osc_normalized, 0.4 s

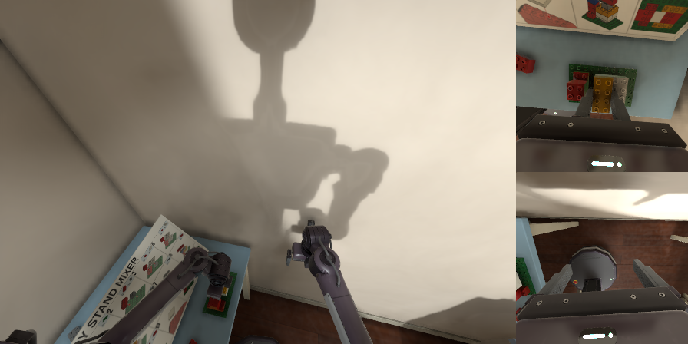R 420 -140 148, 0 0 -100, 0 -100 0, 110. L 330 181 75, 1 15 -99, 100 -9 0, 30. Base. Camera 135 9 873, 73 8 -68, 10 -99 0

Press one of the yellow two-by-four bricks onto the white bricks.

[-0.002, -0.001, 0.001, 0.000, 0.000, 0.000, -1.00, 0.002, -0.005, -0.036, 0.000, 0.000, 0.000, 0.66, 0.000, 0.000, 0.000]
